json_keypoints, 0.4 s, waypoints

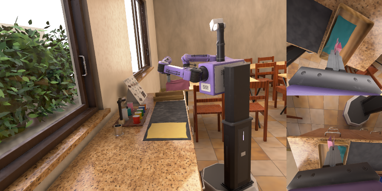R 515 -1 200, 0 1 -100, -94 34 0, 2. L 580 181 196, -1 -1 -100, 94 -34 -1, 2. Base. Camera -1177 1232 543, 90 -38 -23, -41 -91 -10
{"right": {"points": [515.2, -1.4, 319.7, 525.4, -4.4, 199.6, 504.5, 3.2, 199.7]}, "left": {"points": [581.1, 182.0, 316.2, 590.6, 177.6, 196.1, 569.6, 185.1, 196.3]}, "base": [0.0, 0.0, 0.000]}

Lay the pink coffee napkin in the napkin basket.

{"right": {"points": [567.5, 76.7, 289.5, 616.1, 45.2, 183.7, 597.3, 57.2, 174.3]}, "left": {"points": [671.5, 240.6, 290.0, 718.4, 209.9, 183.4, 702.8, 219.7, 175.6]}}
